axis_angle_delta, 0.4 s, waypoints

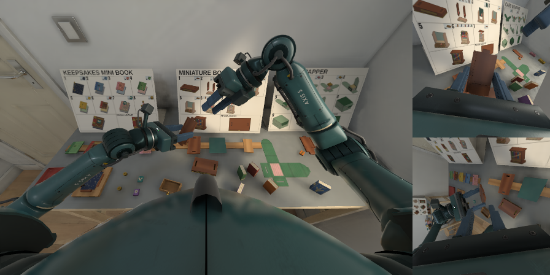R 446 -14 276, 6 66 -75, 40 -70 -59, 34. L 444 78 176, 61 -67 -43, -71 -70 10, 52. Base. Head 0 50. Camera 107 0 539, 65 0 -76, 0 -100 0

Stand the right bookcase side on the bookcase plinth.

right position: 0.0 0.0 0.0; rotation: -0.15 -0.68 -0.72 0.1
left position: -0.8 -2.6 3.0; rotation: -0.29 -0.59 -0.76 16.0; gripper: 4.9
